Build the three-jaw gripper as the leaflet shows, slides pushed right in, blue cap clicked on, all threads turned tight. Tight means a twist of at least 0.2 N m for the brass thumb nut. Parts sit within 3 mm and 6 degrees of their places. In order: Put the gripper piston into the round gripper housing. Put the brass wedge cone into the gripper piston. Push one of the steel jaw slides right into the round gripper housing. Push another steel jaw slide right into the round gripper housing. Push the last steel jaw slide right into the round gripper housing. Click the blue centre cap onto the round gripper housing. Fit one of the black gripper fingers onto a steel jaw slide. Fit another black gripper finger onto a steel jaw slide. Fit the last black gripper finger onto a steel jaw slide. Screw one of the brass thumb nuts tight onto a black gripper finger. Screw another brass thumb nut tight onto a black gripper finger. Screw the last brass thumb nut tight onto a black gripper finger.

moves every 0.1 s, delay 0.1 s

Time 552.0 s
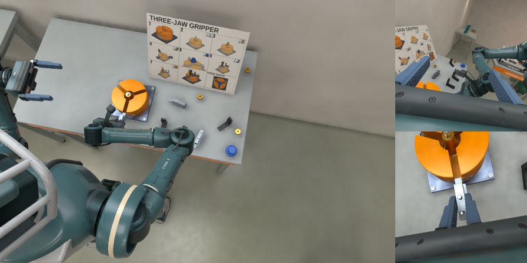C575 R415749331510586550598501479015e485707297 L385681343599507493494488401110e318733299

R501500504e502491504
R500499504e501491505
R500499503
hold
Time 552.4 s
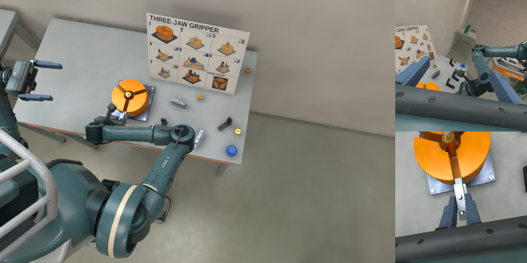C575 R416750333510586550598501479015e485704298 L385681343599507493494488401110e318733299

hold
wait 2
R500499502e501495502
R501498503501499500500e502491504
R501499503e501489505
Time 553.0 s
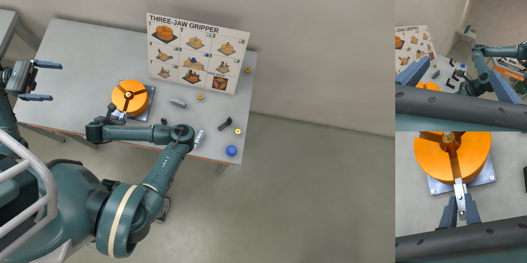C575 R416750333510586550598501479015e485703299 L385681343599507493494488401110e318733299

R501500502500500500500e501492504
R500500501e500496502
R500501500e499498501
R500501500
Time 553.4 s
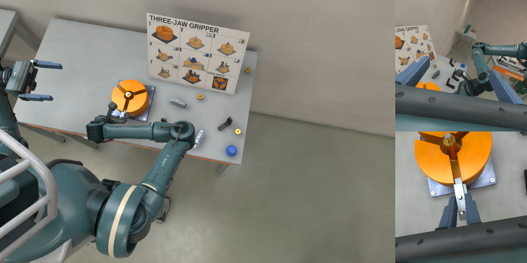C575 R416750335510586550598501480015e486700300 L385681343599507493494488401110e318733299

R500501501
R500501502
R501501503500500500500
R501502502503500499500
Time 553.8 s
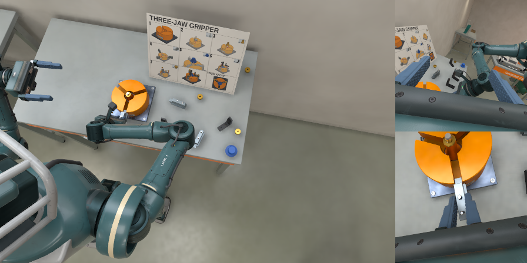C575 R416750335510586550598501480015e485699301 L385681343599507493494488401110e318733299

R501502501506500499500
R500501501505500499500
R500500502503500500500
R500500503502500500500
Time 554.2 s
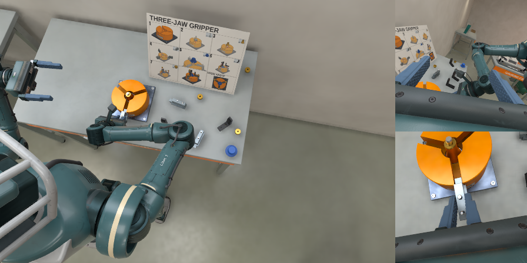C575 R416751335511582556598500480015e485700301 L385681343599507493494488401110e318733299

R501500503
hold
hold
hold
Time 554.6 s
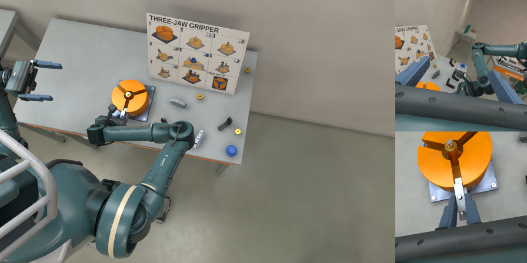C575 R416751337511581557598501480015e485700300 L385681343599507493494488401110e318733299

R501499505
R501499509
R502499511
R502499510
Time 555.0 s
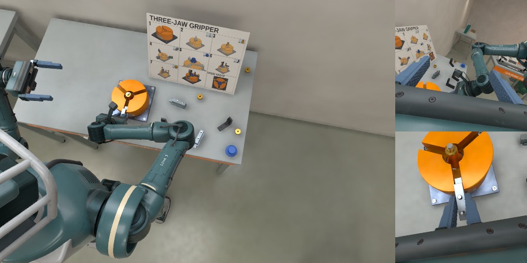C575 R417751339511581557598501480015e485699301 L385681343599507493494488401110e318733299

R502499510
R502499509
R501500505
hold
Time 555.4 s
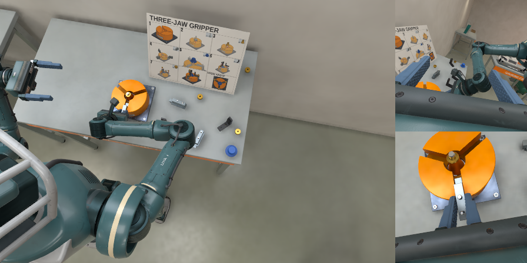C575 R418751343511581557598501480015e486699301 L385681343599507493494488401110e318733299

hold
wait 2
R500500500500500500510
R500500500500500500506
hold
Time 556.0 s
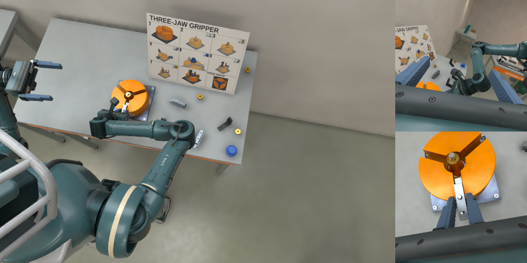C575 R418751343511581557598501480025e486699301 L385681343599507493494488401110e318733299

hold
R500499500
R500497500
R500496500
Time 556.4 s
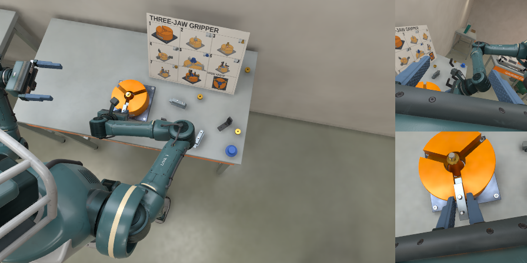C575 R418751343511581557598501480021e486699301 L385681343599507493494488401110e318733299

hold
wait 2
R500500500500500500478
hold
hold
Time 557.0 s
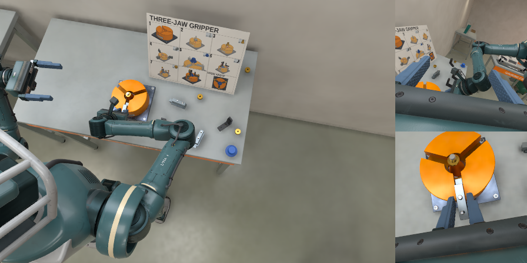C575 R418750343511581557598501480020e486698301 L385681343599507493494488401110e318733299

hold
R500500504
R502500510
R503500513
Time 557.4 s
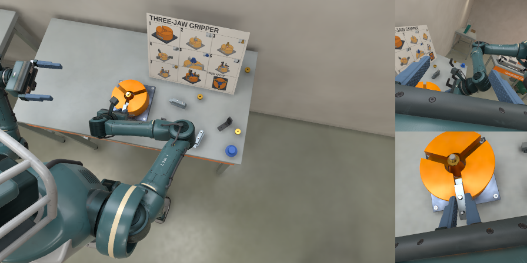C575 R418750343511581557598501480015e486698301 L385681343599507493494488401110e318733299

R502500511
R501500506
hold
R500500501
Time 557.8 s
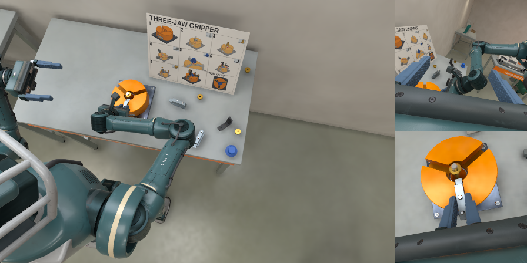C575 R419750348511581557598501480015e486697301 L385681343599507493494488401110e318733299

hold
hold
R500500500499500500525
hold
R500500500500500500500
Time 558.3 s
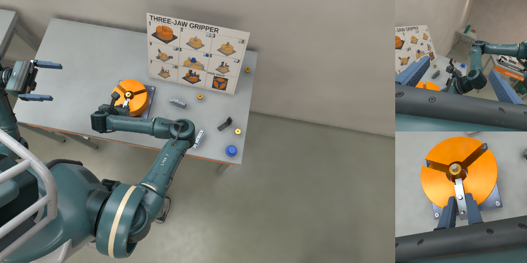C575 R419750348511582557598501480023e486697301 L385681343599507493494488401110e318733299

hold
hold
hold
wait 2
R500489500
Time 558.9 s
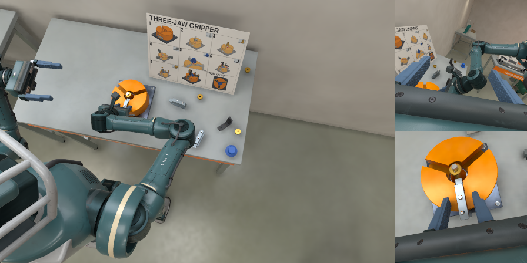C575 R419750348511582557598501480040e486697301 L385681343599507493494488401110e318733299

R502477499
R512468496499501501500
R524470491497502501500
R536483486496504501500e532486487
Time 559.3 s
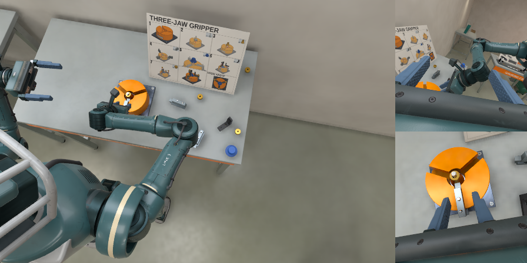C575 R422740347511582556598501479040e488694301 L385681343600507493494488401110e318733299

R544498481495505501500
R548508479495505501500
R549510479495505501500
R548510480494505501500
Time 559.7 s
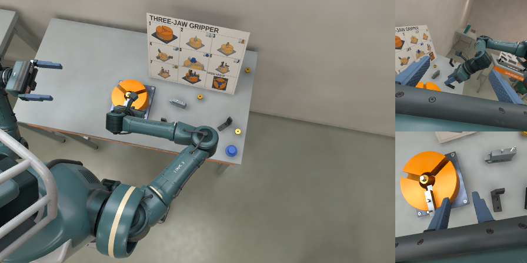C575 R440739338513586550596501473040e504690293 L385681343599507493494488401110e318733299

R548510480494505501500
R549510479495505501500e533490459
R549510479495505501500
R548509479495505502500
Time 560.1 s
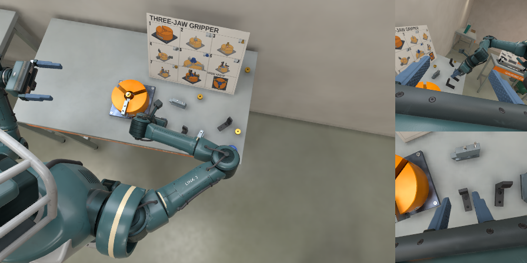C575 R461744330515590542594501466040e519688276 L385681343599507493494488401110e318733299

R548510479494505502500
R548510479495505502500
R548509480495505502500
R546509480495504502500
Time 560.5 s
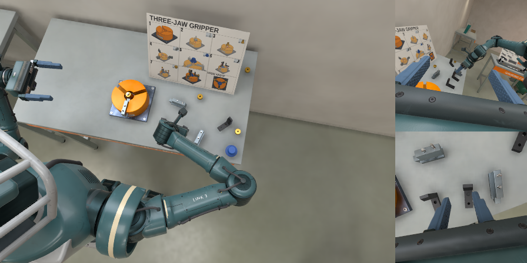C575 R481748321514593534591501459040e528683256 L385681343599507493494488401110e318733299

R542508482495504501500
R533506486497503501500
R522504491498502501500
R511503495
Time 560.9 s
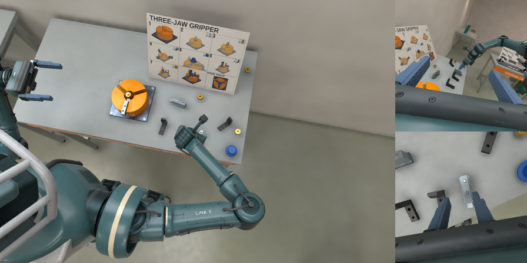C575 R497751314513595528589501455040e532679240 L385681343599507493494488401110e318733299

R503501498499501500500
hold
hold
R499509500
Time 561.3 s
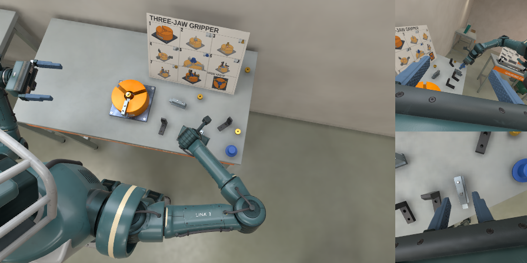C575 R498751313514595527589501454040e532678238 L385681343599507493494488401110e318733299

R499517500500499500500
R499521499
R499520500
R499517500e499503507
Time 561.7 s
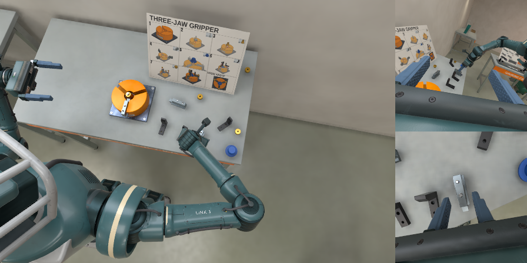C575 R498758313513595527589500454040e532680240 L385681343599507493494488401110e318733299

R500514499
R500508500
hold
hold
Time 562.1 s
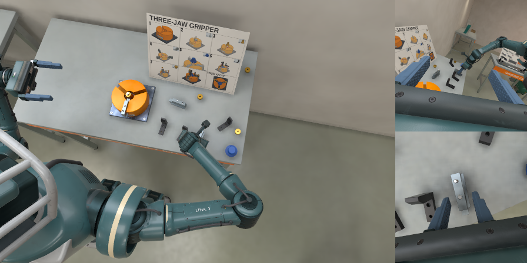C575 R498763313513595527589501454040e531681241 L385681343599507493494488401110e318733299

hold
R500500500500500500460
hold
hold
hold
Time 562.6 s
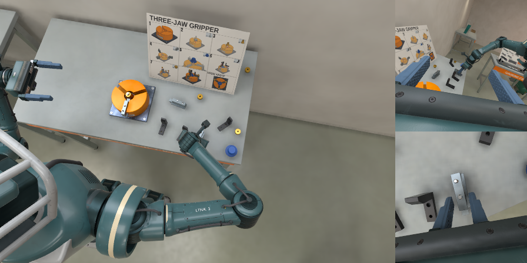C575 R498763313513595527589501454024e531681242 L385681343599507493494488401110e318733299

hold
hold
R500493500
R500482500
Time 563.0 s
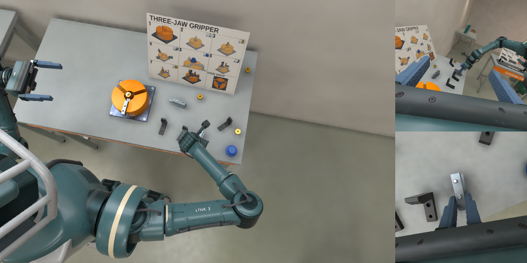C575 R498763312513595527589501454015e531681242 L385681343599507493494488401110e318733299

R499467503501499500500
R494454505501498500500
R484455512501494499500
R470466522501489499500
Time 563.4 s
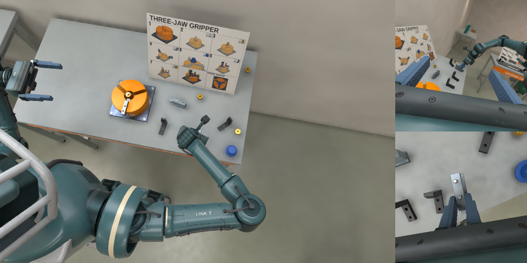C575 R496748314513595528590501456015e532678239 L385681343599507493494488401110e318733299

R460479529501485500500
R456488532501483500500e490505546
R454493532502483500500e487505547
R454493533502483500500e483506547
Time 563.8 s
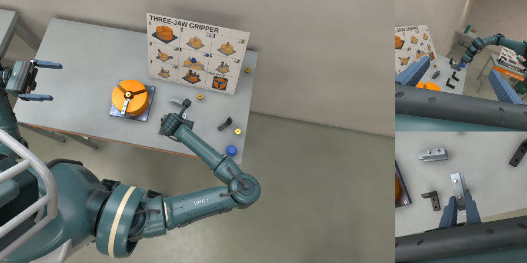C575 R480741326507595530597500477015e530679254 L385681343599507493494488401110e318733299

R454493533502482500500e481506544
R454493533502482500500e478503543
R453493531502483501500e476500541
R453493531502483501500
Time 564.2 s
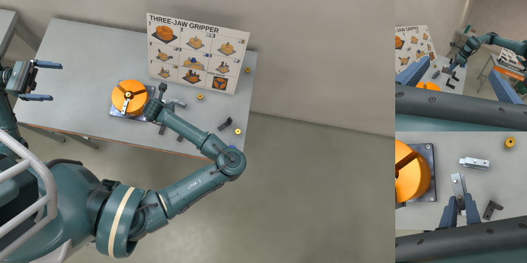C575 R461738340499594533600500503015e522681273 L385681343599507493494488401110e318733299

R454493531502483501500
R454493532502482501500
R454493532502482501500
R454493532502483500500
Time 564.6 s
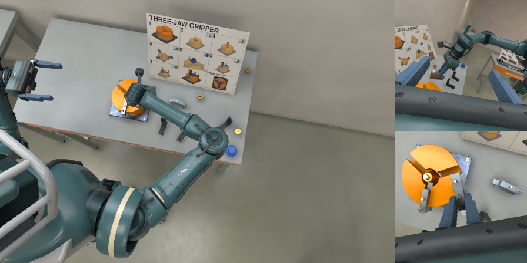C575 R441736353489594533596501528015e510682289 L385681343599507493494488401110e318733299

R454493531502483501500
R454492531502483501500
R455493531502483501500
R454493530502483501500
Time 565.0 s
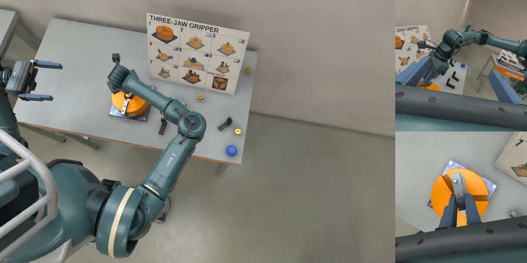C575 R422734367481593531586501551015e494682302 L385681343599507493494488401110e318733299

R455495529502483501500
R458498528502484501500
R466505523501487501500
R478516515501491501500
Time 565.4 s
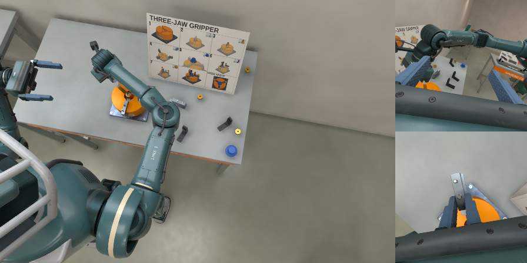C575 R404733379473592527571501570015e474682310 L385681343599507493494488401110e318733299

R490525508501495501500
R497530503
R500528501
R501525499
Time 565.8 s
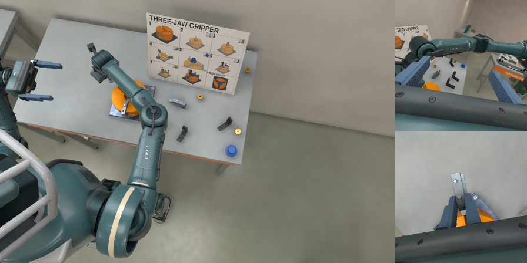C575 R399744382470592525566501575015e464686311 L385681343599507493494488401110e318733299

R501516499
R501507500
R500500500
hold
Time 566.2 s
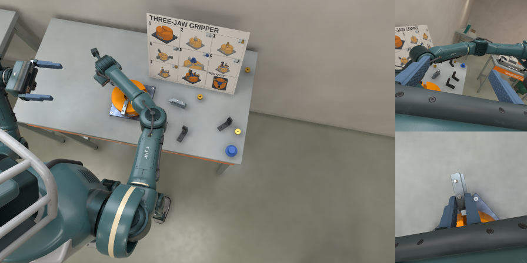C575 R399749382470592525566501575015e463690310 L385681343599507493494488401110e318733299

hold
hold
R502500499
R504501498
R505501497
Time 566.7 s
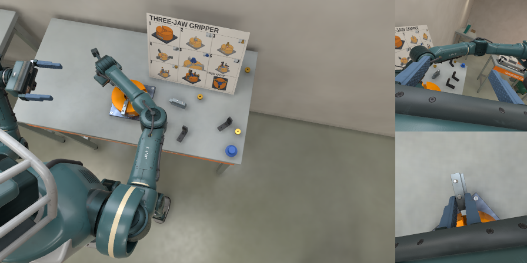C575 R400750382470592525566501575015e463690310 L385681343599507493494488401110e318733299

R504499496
R504499496
R503499497
R502499499
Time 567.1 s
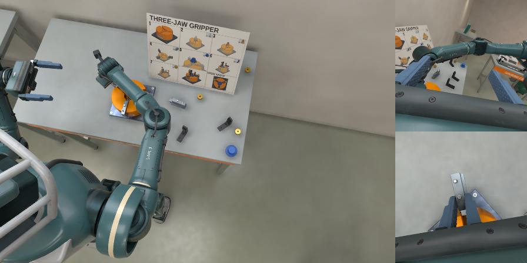C575 R402750381471592525567501575015e466690310 L385681343599507493494488401110e318733299

hold
hold
R502498498
R503498496500499501500
R503499497
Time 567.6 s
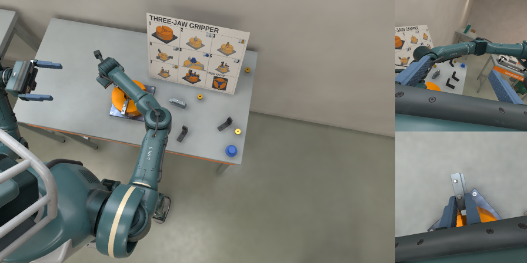C575 R402750380470592525566501575015e467690310 L385681343599507493494488401110e318733299

R502500498
R500501499
R500502499
R501502499
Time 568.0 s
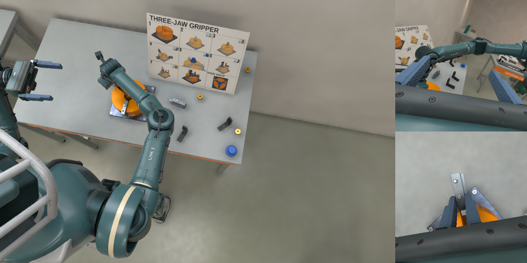C575 R403750379470592525566501575015e469691309 L385681343599507493494488401110e318733299

hold
R502502498
R503502497499500499500
R503502498497500497500
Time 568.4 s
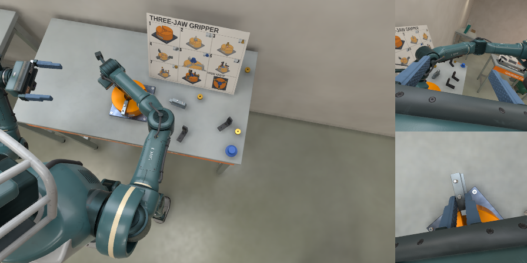C575 R403750379470592525566501575015e469691309 L385681343599507493494488401110e318733299

R501502499496500496500
R501501499496500496500
R502501498497500497500
R502500498
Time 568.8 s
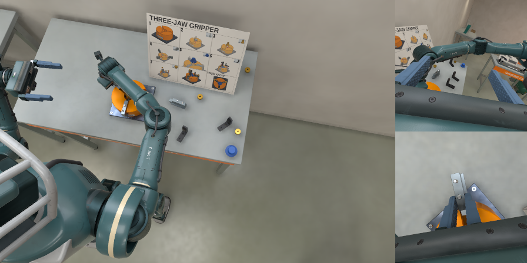C575 R404751379474594521566501575015e466690310 L385681343599507493494488401110e318733299

R502500498
hold
R501500499
hold
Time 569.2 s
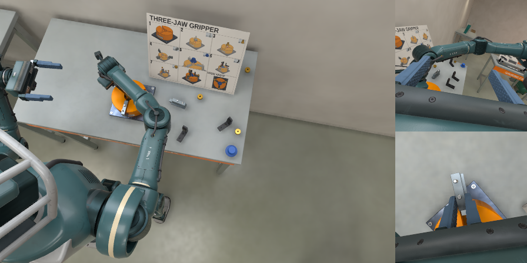C575 R404751378476595520566501575015e466689310 L385681343599507493494488401110e318733299

hold
R505500495
R511500490
R514499487
R514499487
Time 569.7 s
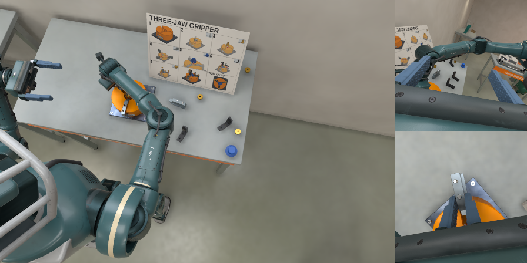C575 R407751376476595520566501575015e470690309 L385681343599507493494488401110e318733299

R511499490
R509499492
R507500493
R505500495
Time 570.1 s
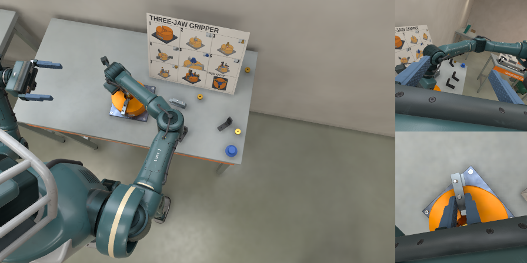C575 R412751371476595520566501575015e478690307 L385681343599507493494488401110e318733299

hold
R501500499
hold
hold
R500500499500500500524
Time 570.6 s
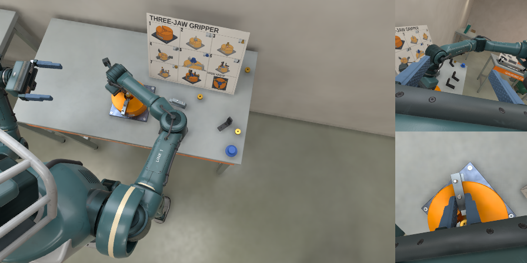C575 R413751370476595520566501575015e479690307 L385681343599507493494488401110e318733299

hold
hold
hold
hold
